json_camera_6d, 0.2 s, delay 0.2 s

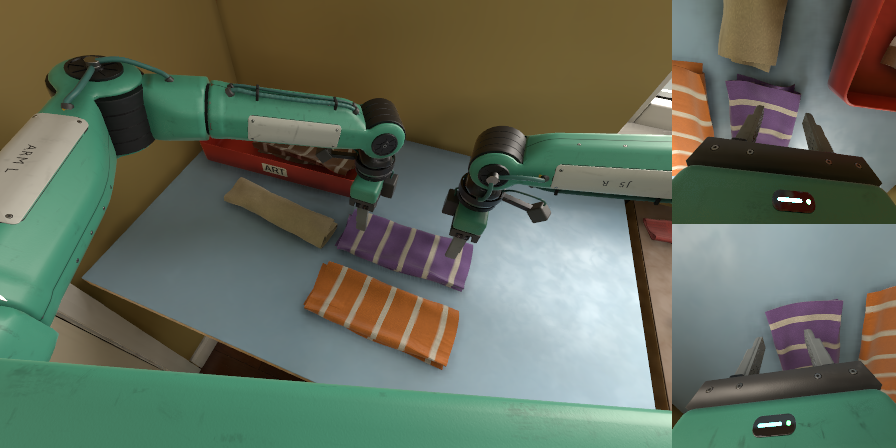R 234 29 640, 0 60 80, -38 74 -56, 59. L 65 -23 677, -2 61 79, 38 -73 57, 58. Base. Head 4 54. Camera 573, 0 -58 -81
{"right": {"position": [0.234, 0.029, 0.640], "rotation": [0.927, 0.302, -0.223, -0.375, 0.740, -0.558], "gripper": 0.059}, "left": {"position": [0.065, -0.023, 0.677], "rotation": [-0.925, -0.309, 0.220, 0.380, -0.729, 0.570], "gripper": 0.058}, "base": [0.000, 0.000, 0.000], "head": [0.071, 0.942]}

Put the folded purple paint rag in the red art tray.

{"right": {"position": [0.234, 0.042, 0.657], "rotation": [0.927, 0.303, -0.223, -0.376, 0.741, -0.557], "gripper": 0.059}, "left": {"position": [0.065, -0.011, 0.696], "rotation": [-0.925, -0.308, 0.221, 0.379, -0.730, 0.569], "gripper": 0.058}, "base": [0.000, 0.000, 0.001], "head": [0.072, 0.942]}
